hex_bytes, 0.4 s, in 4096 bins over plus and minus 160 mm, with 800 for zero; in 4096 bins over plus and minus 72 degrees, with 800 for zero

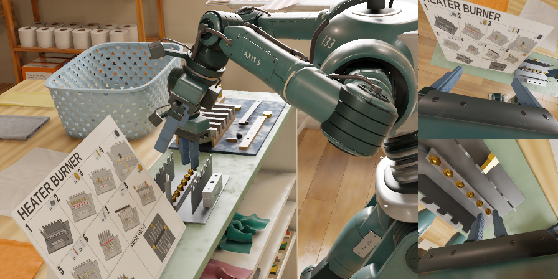R -87 730 1547, 0 100 0, -71 0 71, 21. L -92 478 1140, -46 88 11, 25 1 97, 110. Base. Camera 792, -2 40 92, 100 5 0

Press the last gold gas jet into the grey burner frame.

8157F58DB800800800CF1800800800800800800000800800800
